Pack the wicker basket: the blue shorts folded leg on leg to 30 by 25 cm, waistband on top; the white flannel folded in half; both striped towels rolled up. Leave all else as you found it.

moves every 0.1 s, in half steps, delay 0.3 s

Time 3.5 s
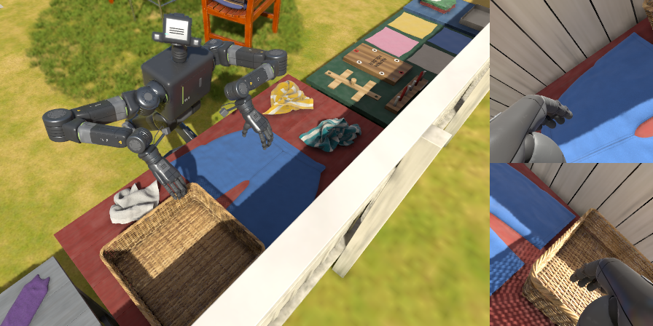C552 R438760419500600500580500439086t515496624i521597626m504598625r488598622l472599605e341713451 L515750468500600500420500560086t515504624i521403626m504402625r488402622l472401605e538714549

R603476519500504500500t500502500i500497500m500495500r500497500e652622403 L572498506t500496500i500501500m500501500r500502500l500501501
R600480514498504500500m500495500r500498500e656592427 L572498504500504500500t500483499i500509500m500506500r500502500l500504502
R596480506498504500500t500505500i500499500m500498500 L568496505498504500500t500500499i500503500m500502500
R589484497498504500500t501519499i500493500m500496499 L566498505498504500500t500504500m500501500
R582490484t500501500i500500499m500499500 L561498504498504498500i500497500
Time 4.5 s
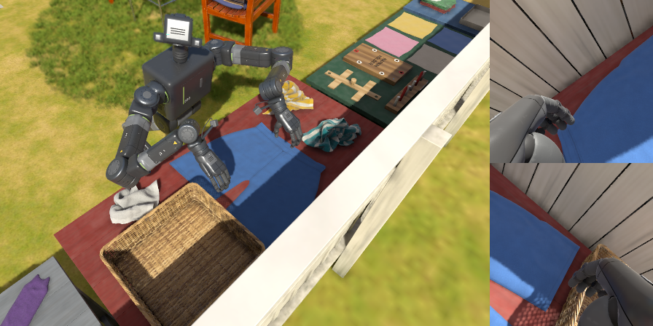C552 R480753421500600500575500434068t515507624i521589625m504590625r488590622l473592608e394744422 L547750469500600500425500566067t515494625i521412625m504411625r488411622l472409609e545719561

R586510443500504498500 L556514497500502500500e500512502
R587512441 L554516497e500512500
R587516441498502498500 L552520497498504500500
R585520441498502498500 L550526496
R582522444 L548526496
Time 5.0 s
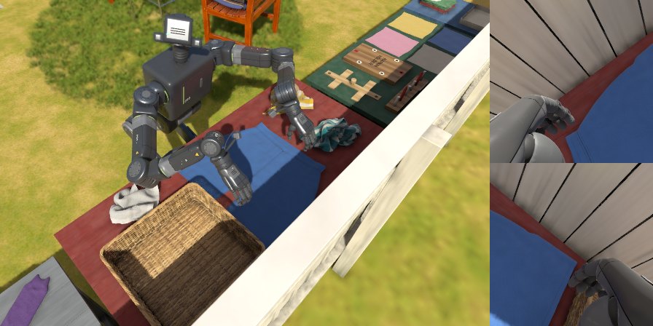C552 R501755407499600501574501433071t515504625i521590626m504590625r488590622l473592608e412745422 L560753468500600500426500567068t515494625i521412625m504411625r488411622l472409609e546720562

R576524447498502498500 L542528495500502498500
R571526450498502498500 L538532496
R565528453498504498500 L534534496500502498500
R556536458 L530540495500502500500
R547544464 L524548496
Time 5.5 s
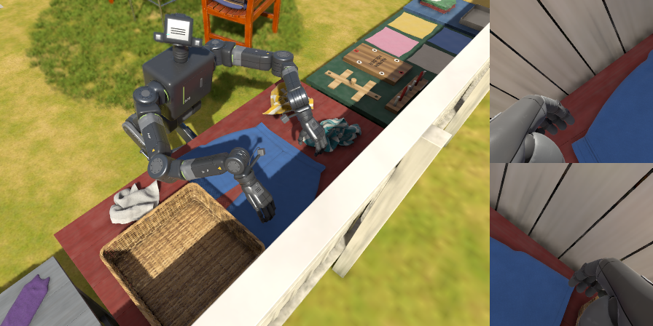C552 R520760394499600501573501432071t515504625i521590626m504590625r488590622l473592608e430743426 L572760466500600500427500569068t515494625i521412625m504411625r488411622l472409609e546724561

R539558467 L520560497
R532572470 L516574497
R522574476 L512572498e495534497
R513562484 L508560499e495526495
R507536491 L504534501
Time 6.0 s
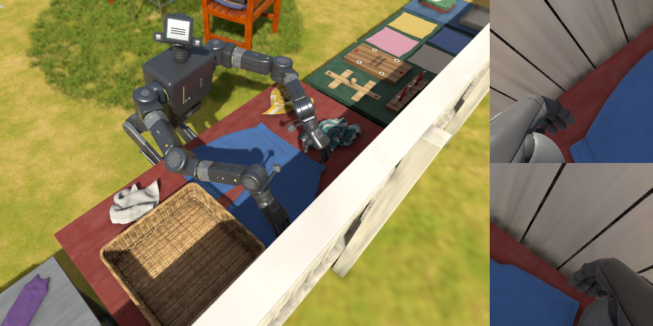C552 R533772384499600500572501431071t515504625i521590626m504590625r488590622l473592608e445741433 L578772465500600500428500569068t515494625i521412625m504411625r488411622l472409609e545730560

R500516498 L500516502
L498502502
hold
hold
hold
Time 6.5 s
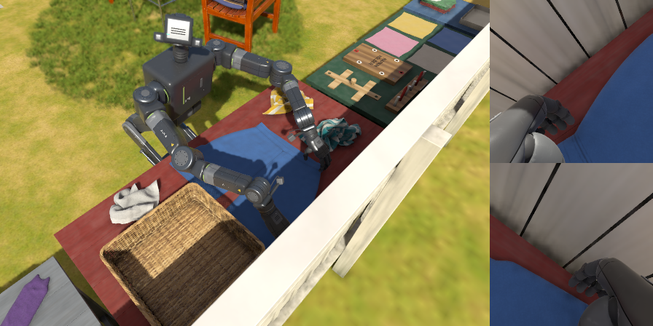C552 R536783381500600500572500431071t515504625i521590626m504590625r488590622l473592608e450743437 L580783464500600500428500569067t515494625i521412625m504411625r488411622l472409609e545736559

hold
L498496502
R497494505 L497494505
hold
R497494505
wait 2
R499506504 L500506502
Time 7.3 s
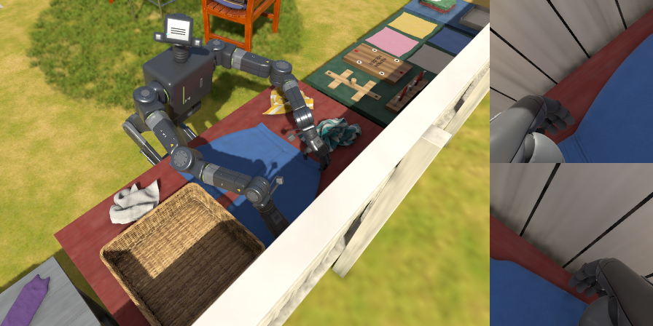C552 R536782381500600500572500431071t515504625i521590626m504590625r488590622l473592608e450743437 L580782464500600500428500569067t515494625i521412625m504411625r488411622l472409609e545736559

R499514504 L498514502
R499520504 L498520502
R498518502 L498518502
R498518502 L498518502
R496518503 L498516502
R496512503 L498510502
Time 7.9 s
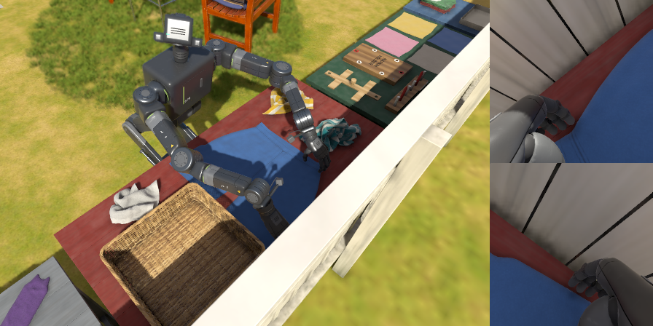C552 R536785381500600500572500431071t515504625i521590626m504590625r488590622l473592608e450745437 L580785464500600500428500569067t515494625i521412625m504411625r488411622l472409609e545737559

hold
R498498502
L498498502
hold
L498500502
R498500502 L498502502
R499504504 L498506502
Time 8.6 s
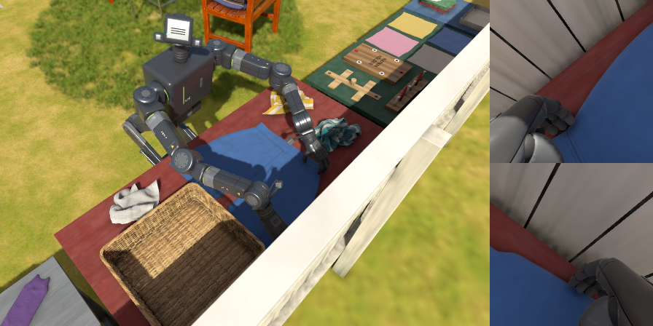C552 R536789381500600500572500431071t515504625i521590626m504590625r488590622l473592608e450746437 L580788464500600500428500569067t515494625i521412625m504411625r488411622l472409609e545739559

R499506504 L500506502
R499504504 L500504502
R496500503
hold
R496498503 L498498502
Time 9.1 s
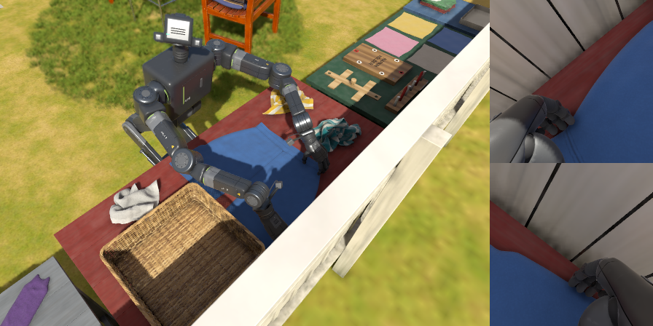C552 R536790381500600500572500431071t515504625i521590626m504590625r488590622l473592608e450747437 L580790464500600500428500569067t515494625i521412625m504411625r488411622l472409609e545739559

hold
hold
R498500502 L498502502
R498504502 L498504502
L498504502
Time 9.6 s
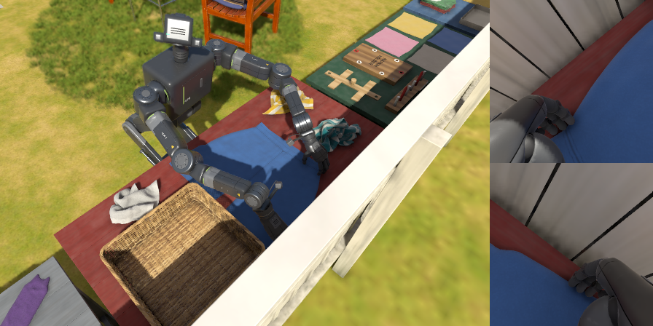C552 R536791381500600500572500431071t515504625i521590626m504590625r488590622l473592608e450747437 L580790464500600500428500569067t515494625i521412625m504411625r488411622l472409609e544740559

hold
hold
hold
R497500505 L498502502
R496504503 L498506502
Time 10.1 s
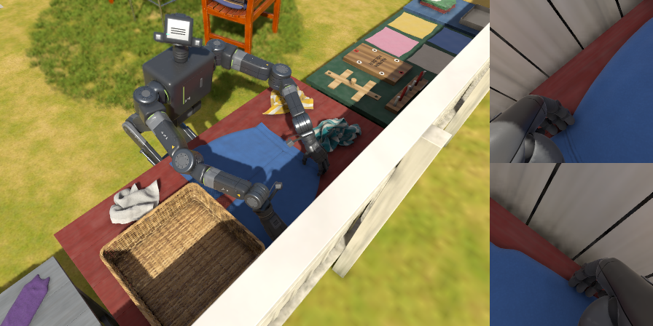C552 R536792381500600500572500431071t515504625i521590626m504590625r488590622l473592608e450747438 L580791464500600500428500569068t515494625i521412625m504411625r488411622l472409609e544740559

R496504503
hold
Lm500501500
R498502502
hold
Lt500500499
R498504502
R498508502
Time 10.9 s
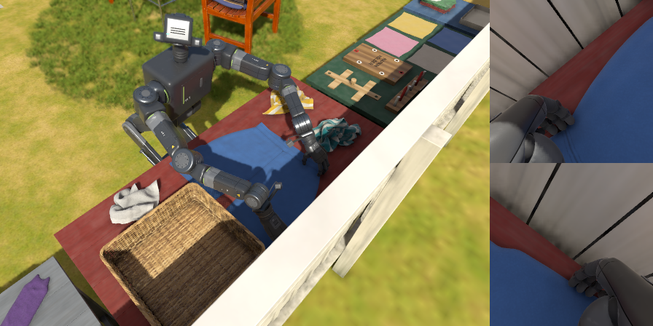C552 R536792381500600500572500431071t515504625i521590626m504590625r488590622l473592608e450748438 L580792464500600500428500569068t515494625i521412625m504412625r488411622l472409609e544741559

R496510503t501501499
hold
hold
Lt500500501
Rt501501501
Rt501506501i500498500m500497501r500497500l500494501 Lt500495501i500503500m500503500r500503500l500503500
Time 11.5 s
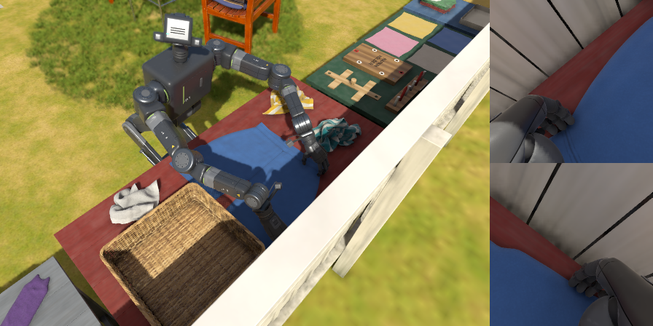C552 R536792381500600499572499431071t515503624i521590626m504590625r488590622l473592608e450748438 L580792464500600500428500569068t515495624i521412625m504412625r488411622l472409609e544741559

R497508505t500507501i500496500m500495501r500495500l500492501 L496502503t500495500i500505500m500505500r500505500l500505500
R495508505m500495500r500495500l500493501 L497502505t500496500i500505500m500505500r500505500l500505500
R493508505i500496500m500495500r500495500l500495500 L497502505t500496500i500505500m500505500r500505500l500505500
R491508506i500496500m500495500r500495500l500495500 L497502507t500496500i500505500m500505500r500505500l500506500
R493508505t501504500i500496500m500495500r500495500 L495502507t500496500i500505500m500505500r500505500l500506500
R493508505t501504500i500496500m500495500r500495500l500496500 L495504507t500496500i500505500m500505500r500505500l500505500
R493508507t500504500i500495500m500495500r500495500l500495500 Lt500495500i500505500m500505500r500505500l500506500
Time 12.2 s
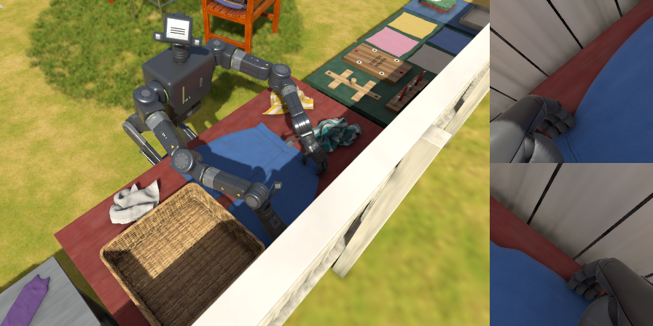C552 R536792382500600500572500431064t514507624i521586626m504586625r488584622l473583609e449748438 L580792465500600500428500569060t515492624i521416625m504417625r488417622l472416609e544741559

R493508507t500505500i500495500m500495500r500495500 L497504505500500500500t500495500i500505500m500505500r500505500l500506500
R493508507t500505500i500495500m500495500r500495500l500495500 L495504507t500495500i500505500m500505500r500505500l500505500
R493508505t501505500i500495500m500495500r500495500l500495500 L495504507t500495500i500505500m500505500r500505500l500505500
R493508505t501505500i500494500m500495500r500495500l500495500 L495504507t500495500i500505500m500505500r500505500l500505500
R493508505t501505500i500494500m500495500r500495500l500495500 L497504507t500494500i500505500m500505500r500505500l500505500
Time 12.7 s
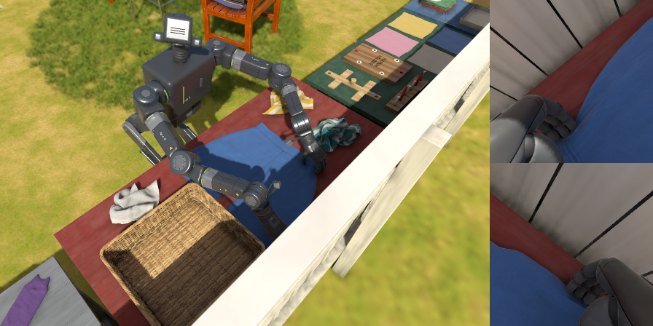C552 R535792383500600500572500431053t514512624i521579626m504579625r488576622l473575609e447750437 L579792465500600500428500569050t515488624i521423625m504424625r488425622l472426609e545741560

R493508505t501505500i500494500m500495500r500495500l500495500 L497504507t501494500i500505500m500505500r500505500l500505500
R493508505t500505500i500494500m500495500r500495500l500495500 L497504507t501494500i500506500m500505500r500505500l500505500
R493506507t500505500i500494499m500496500r500495500l500495500 L497504507t500493500i500506500m500505500r500505500l500505500
R493506505t500505500i500493499m500496500r500495500l500495500 L497504507t500493500i500506500m500505500r500505500l500505500
R493506505t500505500i500494500m500496500r500495500l500495500 L497506507t500493500i500507500m500505500r500505500l500505500
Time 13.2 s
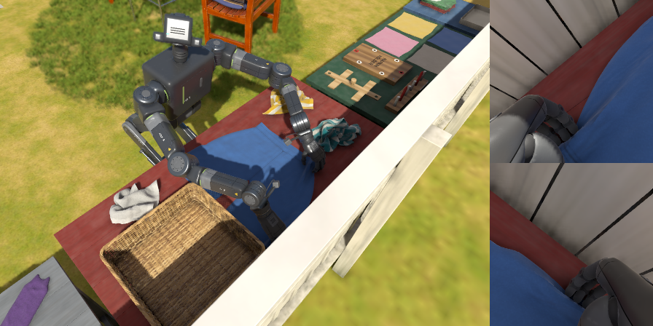C552 R533792384500600500572500431040t515517624i521571626m504571625r488569622l473567609e446751436 L578792466500600500428500570038t515483625i521429626m504432625r488433622l472434609e545741561

R493506505t500505500m500496500r500495500l500495500 L497506507t501492500i500507500m500505500r500506500l500505500
R493506505t500505500i500496500m500496500r500495500l500495500 L497506507t501492500i500507500m500505500r500506500l500505500
R495506505t500506500i500494500m500495500r500495500l500495500 L497506507t501491499i499508499m500505500r500506500l500505500
R495506505t500506500i500494500m500495500r500494500l500495500 L497506507t500490499i499509499m500506500r500506500l501505500
R495506505t500506500i500494500m500495500r500494500l500494500 L497506507t500491499i500508499m500506500r500506500l501505500
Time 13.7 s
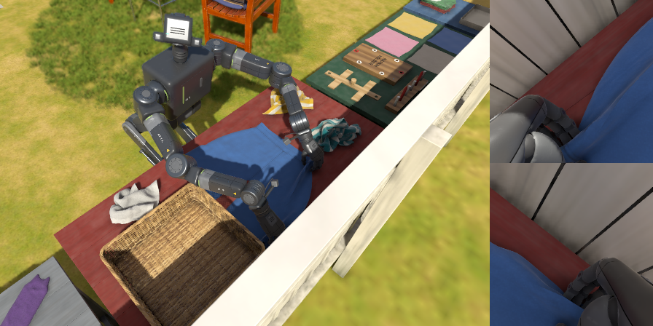C552 R532792385500600500572500431027t515522624i521563626m504565625r488561622l472559609e444752435 L577791467500600500428500570025t514478625i522437626m504439626r488440622l472442609e546741562

R495506505t500507500i500493499m500495500r500494500l500494500 L499506506t500492499i500507499m500506499r500506499l500505500
Rt500507500i500493499m500495500r500494500 Lt500492499i500506499m500506499r500505499l500503500
Rt500507500i500493499m500495500r500495499 Lt500497500i500506499m500505500
Rt500503499i500494499m500495500 Lt500496499i500503499m500501500
Ri500494499m500495500 Lt501481495i499509497m500504498
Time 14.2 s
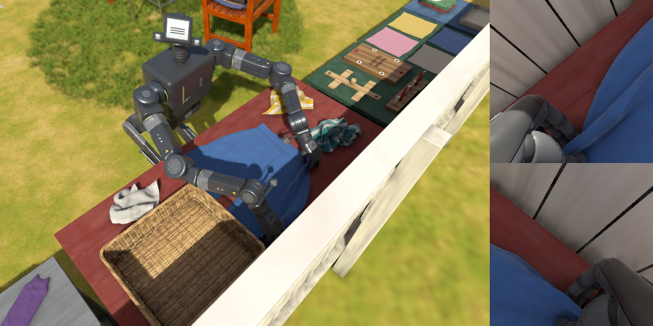C552 R532792386500600500572500431014t515528625i521556626m504558625r488552622l472551610e442753434 L576791468500600500428500570007t515469625i521447626m504448626r488450622l472450609e546741563

Rm500495500r500499500 Lt503467487i498515493m500508495
Rm500494500 Lt505458480i497519490m501511494
Rt501518496i499493497m500497498 Li498520490
Rt503532489i498486494m501494496 Li498521490
Rt505542481i497480490m501491494
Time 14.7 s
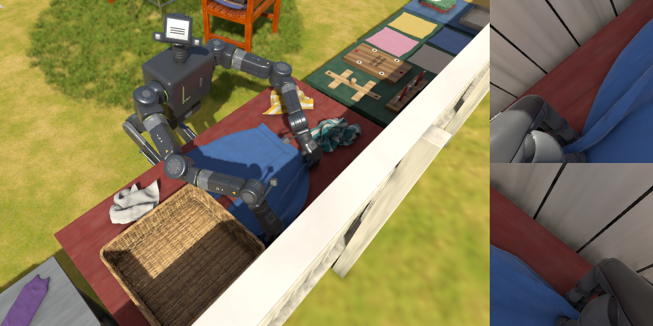C552 R532792386500600500572500431007t515528625i521549625m504551626r488547621l472549609e442753434 L576791468500600500428500570002t515467625i521450625m504450626r487452621l472451609e546741563

Rt505541481
hold
Rt505540481m501489494
R498504500t505540481i497479489
R496496501 L499500504
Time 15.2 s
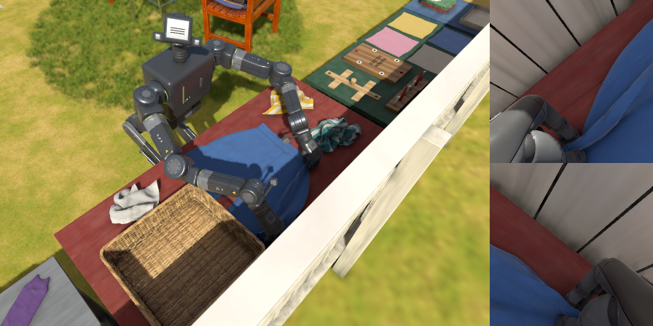C552 R532792386500600500572500431004t515531625i521549625m504550626r487547622l472549609e442753434 L576791468500600500428500570001t516466625i522450626m508450626r487452622l472451609e546741563

R494484503 L497496505
R489466508 L495486507
R488448512 L493478509e504484510
R485438517 L494472511
R485438519 L492470512
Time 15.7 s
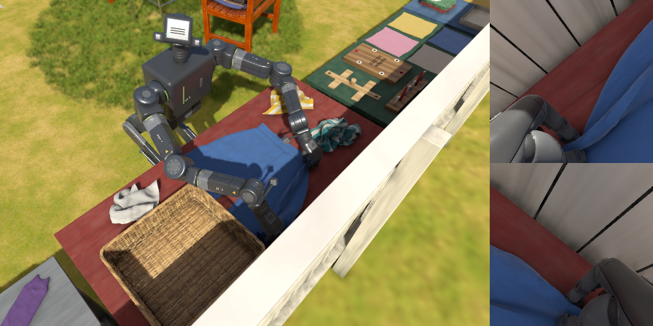C552 R531791386500600500572500431001t515533624i521549625m508550625r487548622l472549609e442753434 L576791468500600500428500570001t516466625i522450626m508450626r487452622l472451609e546741564

R483442519 L493472509
R483444519 L491474510
R481444521e488478488 L493476509
R480444524 L491476510
R478448524 L491476510
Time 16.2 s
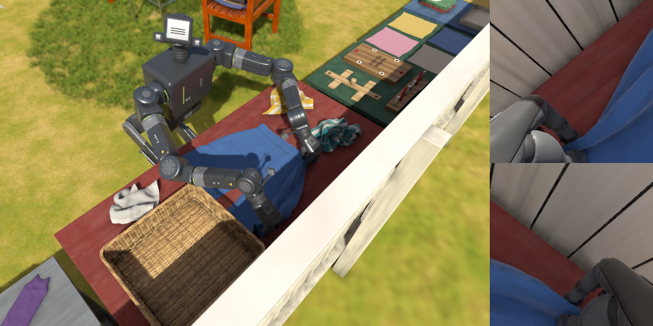C552 R528777389500600499572500431001t515533624i521549625m508550626r487548622l472549609e437749431 L574785469500600500428500569001t516466625i522450626m508450626r487452622l472451609e547737566

R478450526 L489478510
R476450528 L489480510
R472450529 L489480510
R471450531 L490480512
R469452532 L490480512
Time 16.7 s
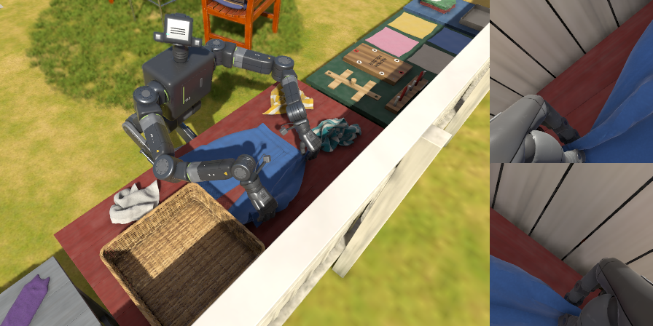C552 R523765395500600499572499431001t515533624i521549625m508550626r487548622l472549609e433746428 L572780471500600500428500569001t516466625i522450626m508450626r487452622l472451609e548735568

R469454534 L490482512
R467456534 L489482510
R467456534 L489484510
R469460534 L489486510
R476470526 L491490510
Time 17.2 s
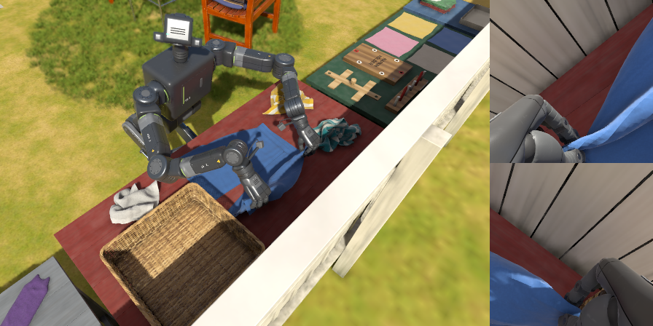C552 R516754402500600499572499431001t515533624i521549625m508550626r487548622l472549609e429743426 L570776473500600500428500569001t516466625i522450626m508450626r487452622l472451609e549733570

R483480519 L495492507
R489490510 L497496505
hold
hold
hold
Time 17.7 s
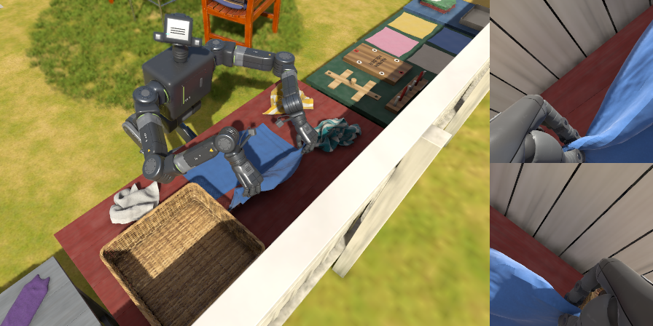C552 R510748408500600499572499431001t515533624i521549625m508550626r487548622l472549609e426742425 L568774475500600500428500569001t516466625i522450626m508450626r487452622l472451609e549732571

hold
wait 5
B494501500
B482502500
B466504500
B452506500
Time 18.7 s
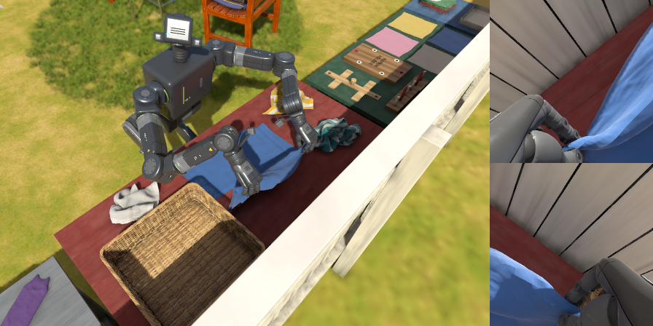C552 R510748408500600500572500431001t515533624i521549625m508550626r487548622l472549609e426742425 L568774475500600500428500569001t516466625i522450626m508450626r487452622l472451609e549732571

B442507500
B438508499
B440507499
B447507500
B456505500
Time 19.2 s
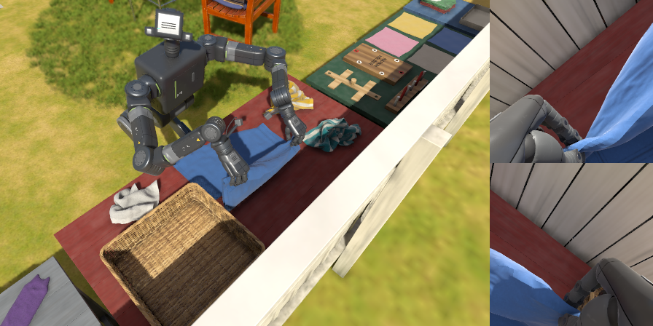C552 R496747421500600500572500431001t515533624i521549625m508550626r487548622l472549609e412742437 L555773488500600500428500569001t516466625i522450626m508450626r487452622l472451609e536732585

B469504500
B485501500
hold
hold
hold
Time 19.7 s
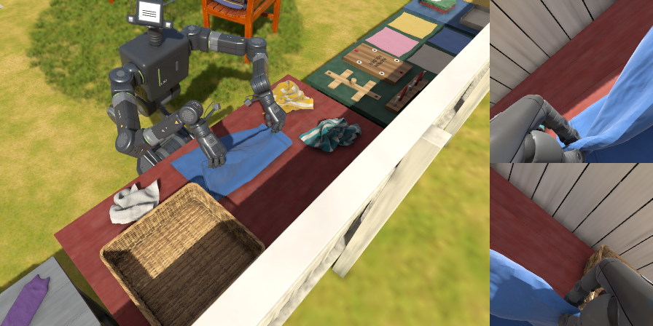C552 R478747439500600500572500430001t515533624i521549625m508550626r487548622l472549609e394742455 L536773505500600500428500570001t516466625i522450626m508450626r487452622l472451609e518733601

hold
hold
hold
hold
hold
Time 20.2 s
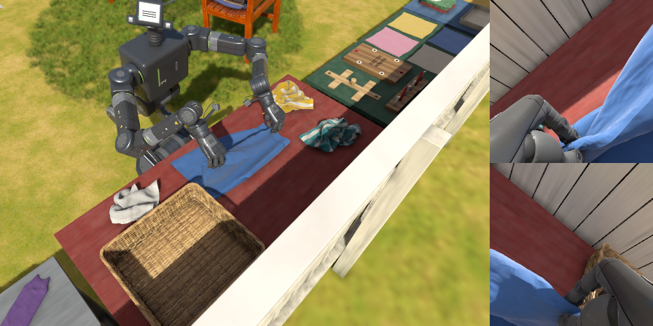C552 R478748438500600500572500430001t515533624i521549625m508550626r487548622l472549609e394742456 L536774505500600500428500570001t516466625i522450626m508450626r487452622l472451609e517732602

hold
hold
hold
hold
hold
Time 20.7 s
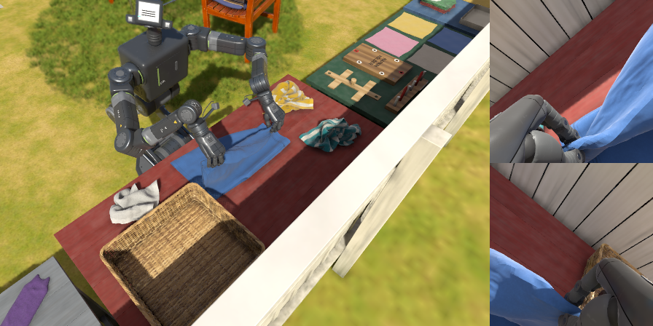C552 R478748439500600500572500430001t515533624i521549625m508550626r487548622l472549609e394742456 L536774506500600500428500570001t516466625i522450626m508450626r487452622l472451609e517732602

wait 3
R491500510 L499498504
R483504517 L497500505
R470510529 L493504507
R462514537 L491506510
R456518542 L492506512
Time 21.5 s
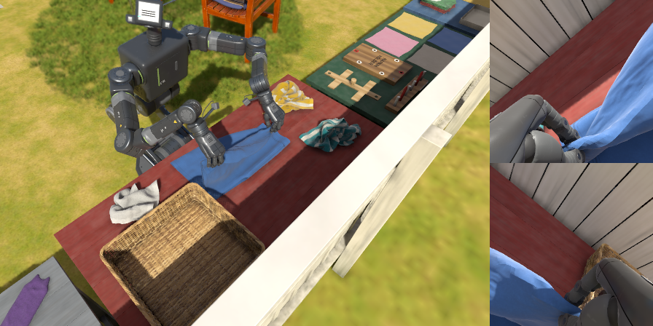C552 R477748439500600500572500430001t515533624i521549625m508550626r487548622l472549609e393742456 L536774506500600500428500570001t516466625i522450626m508450626r487452622l472451609e517732602

R454522542 L492508512
R456526542 L492508512
R458530542 L492510512
R462532539 L492510512
R464532537 L494510511
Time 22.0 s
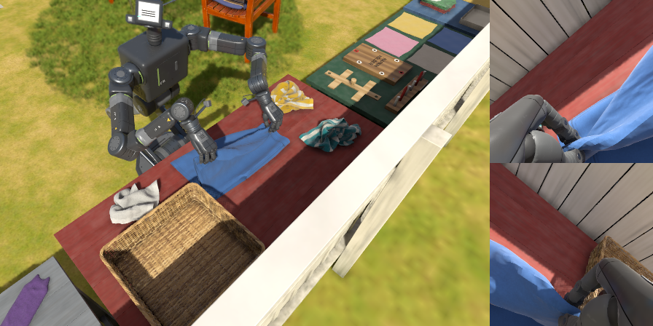C552 R469752447500600499572499430001t515533624i521549625m508550626r487548622l472549609e385747455 L534775507500600500428500570001t516466625i522450626m508449626r487452622l472451609e517733604

R467534532 L493510509
R469536532t505538482 L493510509
R470538529 L491514510
R470540527 L493514509
R472544525 L493514509
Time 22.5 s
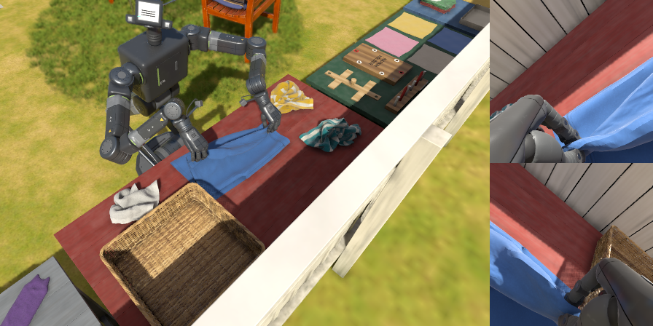C552 R460760455500600499572499430001t515533624i521549625m508550626r487548622l472549609e376752455 L533778509500600500428500570001t516466625i522450626m508449626r487452622l472451609e518735606

R474548525e461514507 L496512511
R475552522e461512507 L496514511
R477556520 L496516511
R481558517 L493518509
R482554515 L495516509
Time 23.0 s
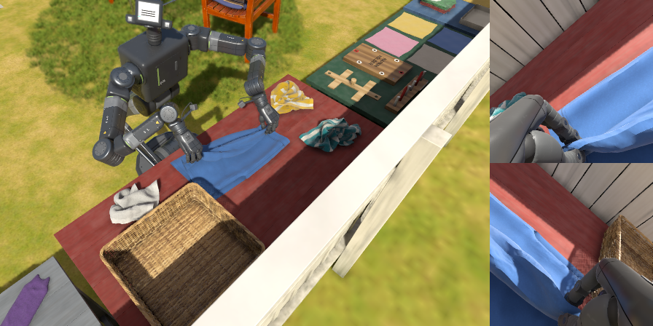C552 R453771461500600500572499430001t515533624i521549625m509550626r487548622l472549609e367757456 L531782511500600500428500570001t516466625i522450626m508449626r487452622l472451609e518737608

R488544512 L497512507
R489532510 L499508506
R494516503
hold
hold
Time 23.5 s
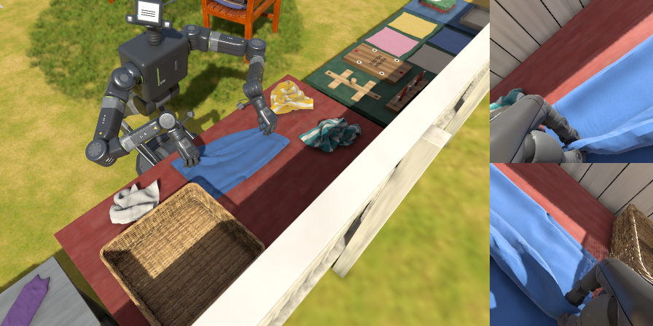C552 R449784465500600500572500430001t515533624i521549625m509550626r487548622l472549609e359760458 L529786512500600500428500570001t516466625i522450625m508449626r487452622l472451609e518739609

hold
R504488497 L502494502
R507476493 L504490501
R515460483 L506484499
R521448478 L508480497
R528438473 L509476492
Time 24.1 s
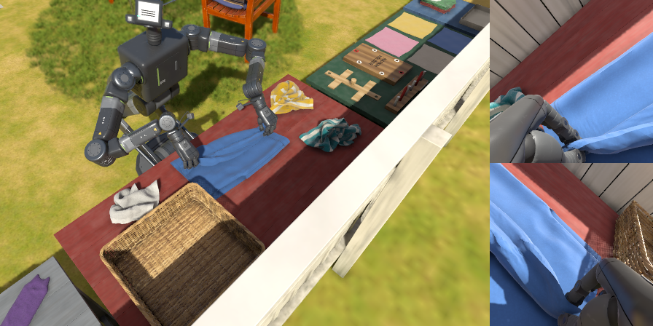C552 R448786466500600500572500430001t515533624i521549625m508550626r487548622l472549609e358761458 L529787512500600500428500570001t516466625i522450625m508449626r487452622l472451609e518740609

R530436473 L511474492
R532436470 L511474490
R532440470 L511474490
R535442470 L512476490
R535446470 L512476490e498484486
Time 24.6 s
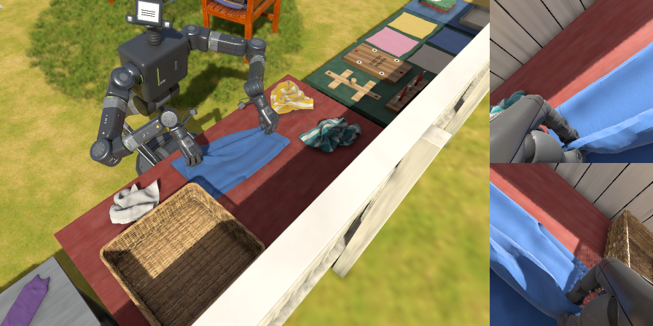C552 R454774460500600500572500430001t515534624i521549625m508550626r487548622l472549609e368757456 L531782511500600500428500570001t516466625i522450626m508449626r487452622l472451609e518737607

R535448470 L514476487e497484484
R535450468 L512476486e497484482
R537454465 L514478487
R541456465 L516478485
R540458463 L517476483
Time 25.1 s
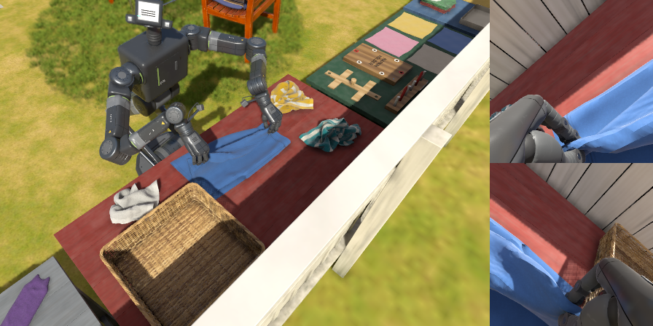C552 R463761452500600500572500431001t515533624i521549625m508550626r487548622l472549609e379752455 L534777508500600500428500570001t516466625i522450626m508449626r487452622l472451609e517734604

R542458462 L517478483
R542460460 L519478483
R544460462 L519478481
R546464460 L523478478
R548464459 L523476478
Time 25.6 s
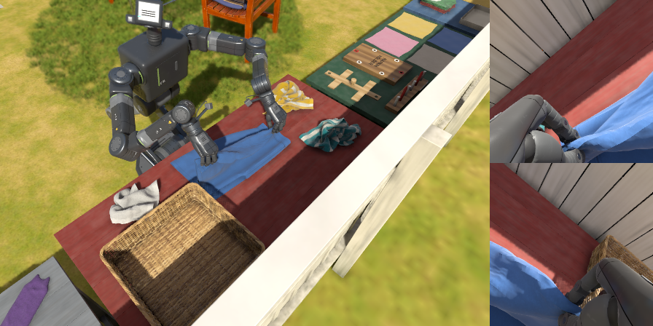C552 R472752444500600500572500430001t515533624i521549625m508550626r487548622l472549609e388747455 L538773504500600500428500570001t516466625i522450626m508449626r487452622l472451609e516732600

R546468458 L523480478
R544470460 L521480478
R535478470 L517484483
R525484480 L512486490
R512490490 L508492497
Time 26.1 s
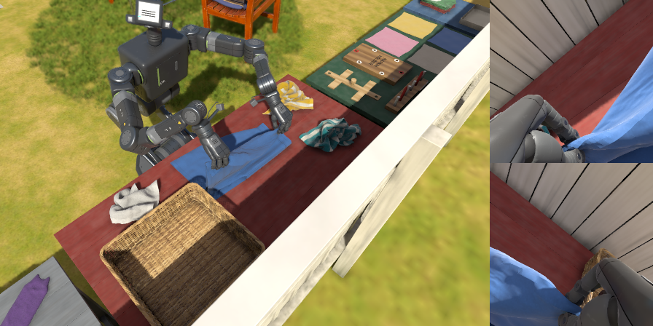C552 R484744433500600500572500431001t515533624i521549625m508550626r487548622l472549609e402737458 L544768498500600500428500570001t516466625i522450626m508449626r487452622l472451609e514729592

hold
hold
hold
hold
hold
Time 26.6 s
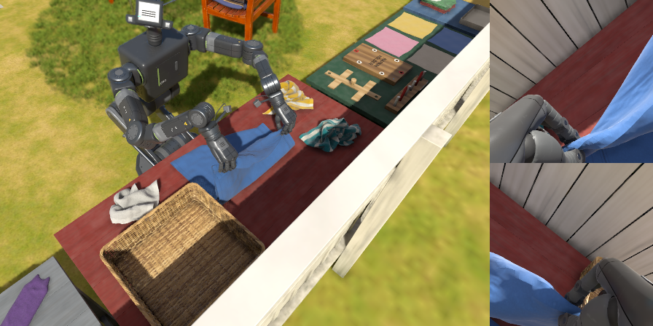C552 R489741428500600500572500430001t515533624i521549625m508550626r487548622l472549609e406734460 L547766495500600500428500570001t516466625i522450626m508449626r487452622l472451609e513729590

hold
hold
hold
hold
R491500510e491500495 L497500507
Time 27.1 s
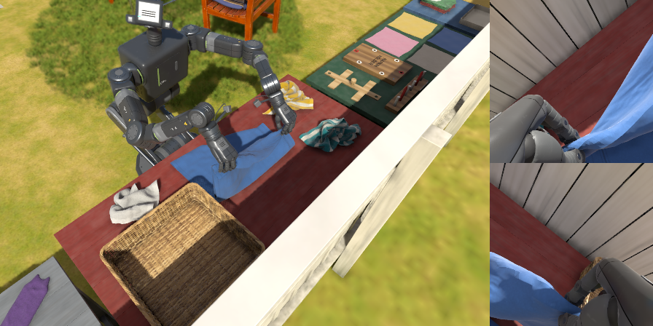C552 R489742428500600500572500430001t515533624i521549625m508550626r487548622l472549609e406734460 L547766495500600500428500570001t516466625i522450626m508449626r487452622l472451609e513729590

R485504517 L495500509
R472510527 L490504512
R465516534 L486504513
R460522537 L486508514
R458526540 L487508516
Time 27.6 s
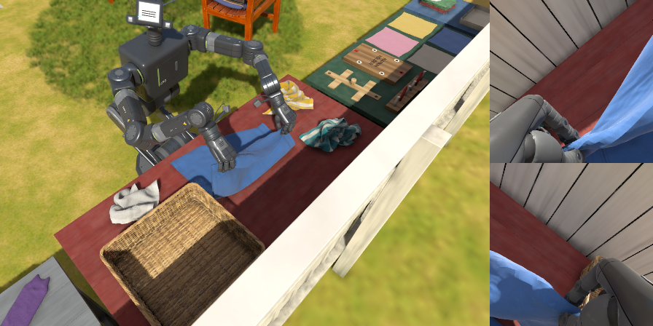C552 R488742429500600500572500430001t515533624i521549625m508550626r487548622l472549609e404735459 L546767496500600500428500569001t516466625i522450626m508449626r487452622l472451609e513729591

R458528540 L487512516e505502515
R460528539 L485512517
R462530537 L487512516
R462532537 L487514516
R463534535 L487516516
